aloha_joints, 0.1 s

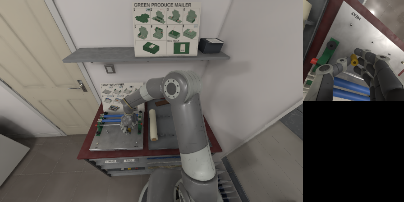R joints -18 36 30 107 -27 48 -87, 431 383 93, -8 11 -99, -60 79 14, 15, tips 0 -18 175, 30 10 176, 0 21 179, -30 12 176. Torso joints 763. Base. Camera 22 165 816, 72 7 -69, 10 -99 0
[-0.306, 0.623, 0.531, 1.861, -0.465, 0.844, -1.514, 0.10, 0.000, -0.018, 0.175, 0.030, 0.010, 0.176, 0.000, 0.021, 0.179, -0.030, 0.012, 0.176, 0.763, 0.000, 0.000, 0.000]

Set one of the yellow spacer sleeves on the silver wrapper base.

[-0.310, 0.632, 0.527, 1.862, -0.467, 0.832, -1.507, 0.00, 0.000, -0.010, 0.172, 0.030, 0.011, 0.176, 0.000, 0.008, 0.174, -0.030, 0.013, 0.176, 0.763, 0.000, 0.000, 0.000]
